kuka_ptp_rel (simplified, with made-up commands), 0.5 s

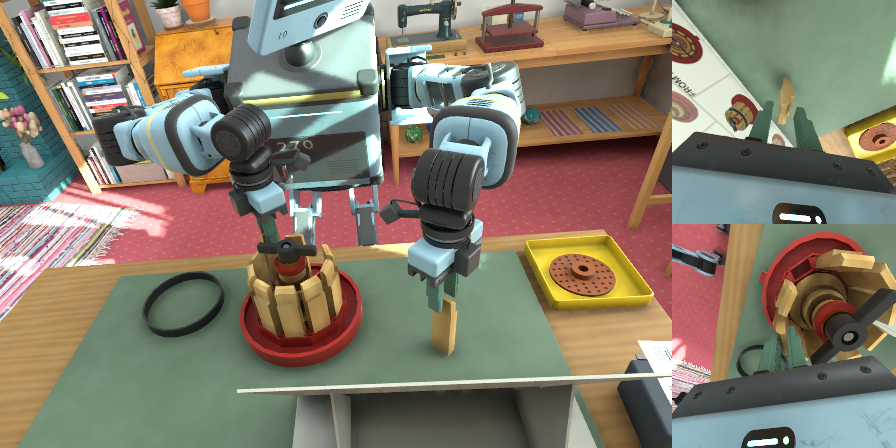R joints 131 16 -86 84 -79 99 -58, 523 -39 168, -1 0 -100, 79 61 -1, 10. L joints 136 25 -106 55 -73 91 -106, 658 251 144, 0 0 -100, -73 68 0, 30. Torso joints 376. Base. Camera 1116 170 644, -79 -11 -60, -6 99 -12

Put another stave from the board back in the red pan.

R: PTP_REL {A1 -2.12, A2 0.42, A3 -1.06, A4 1.51, A5 -1.83, A6 -2.00, A7 0.59}
R: GRIP(29.9)
L: PTP_REL {A1 -1.17, A2 0.44, A3 -0.11, A4 0.92, A5 -0.53, A6 -1.34, A7 0.45}
L: GRIP(0.0)
